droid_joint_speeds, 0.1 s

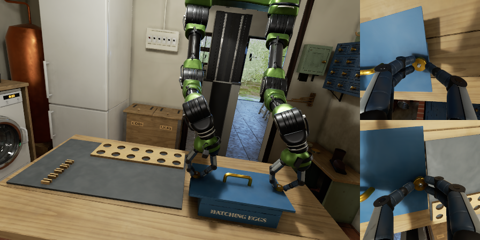R joints -5 31 56 31 -85 95, 648 -139 103, -2 -15 -99, -4 -99 15, 19, tips 0 -20 145, 12 17 146, -12 17 145. L joints -10 33 54 -31 -84 -94, 656 158 103, -6 -15 -99, 28 95 -16, 20, tips 0 19 144, 12 -17 146, -12 -18 146. Torso joints 748. Base. Camera 1277 -205 501, -95 -3 -32, -7 99 12

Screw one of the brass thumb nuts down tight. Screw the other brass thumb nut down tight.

[-0.10, -0.15, 0.24, -0.72, 0.86, 2.08, 0.96, 0.000, 0.000, 0.000, 0.000, 0.000, 0.000, 0.000, 0.000, 0.000, 0.08, -0.19, 0.31, 0.64, 0.83, -2.09, 0.96, 0.000, 0.000, 0.000, 0.000, 0.000, 0.000, 0.000, 0.000, 0.000, 0.000, 0.000, 0.000, 0.00]
